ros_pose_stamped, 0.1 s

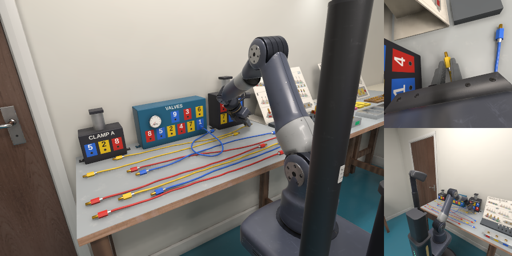R 563 -218 33, 6 -64 -77, -100 -9 0, 15. Base. Camera -254 509 398, 85 -42 -33, -47 -88 -7
pose: {position: {x: 0.5628, y: -0.2178, z: 0.0326}, orientation: {x: 0.694, y: -0.633, z: 0.253, w: 0.230}}
gripper: {position: 0.0146}
base: {forward: 0.0000, left: 0.0000, turn_left: 0.000}

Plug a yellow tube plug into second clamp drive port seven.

pose: {position: {x: 0.5616, y: -0.2094, z: 0.0560}, orientation: {x: 0.763, y: -0.548, z: 0.278, w: 0.199}}
gripper: {position: 0.0000}
base: {forward: -0.0002, left: 0.0000, turn_left: 0.000}
